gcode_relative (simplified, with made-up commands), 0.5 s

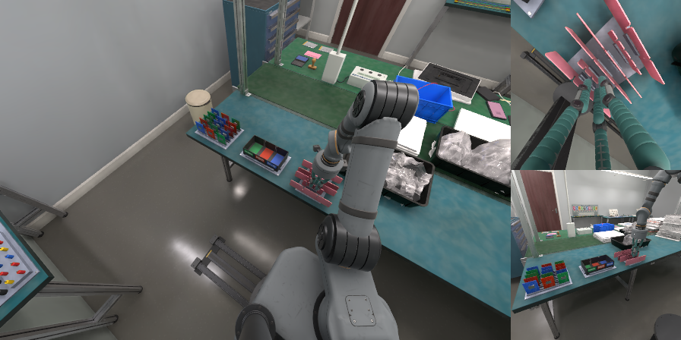R 482 207 826, 1 0 -100, 100 3 1, 18. Base. Camera -3 207 1584, 45 30 -84, 56 -83 0

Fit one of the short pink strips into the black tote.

G91 G1 X0.1 Y0.7 Z-16.1 A-0.1 B0.1 C-0.2 S17.8
